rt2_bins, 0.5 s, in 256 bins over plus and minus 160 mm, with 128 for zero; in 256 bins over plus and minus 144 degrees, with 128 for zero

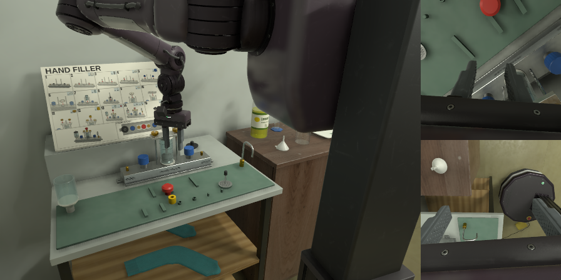R 420 -332 363, -1 0 -100, -96 -26 1, 110. L 452 233 152, 1 0 -100, 59 81 1, 38. Camera -404 382 531, 88 -28 -39, -31 -95 1

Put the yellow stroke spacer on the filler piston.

0 128 128 128 128 128 128 0 84 140 96 128 128 165 167
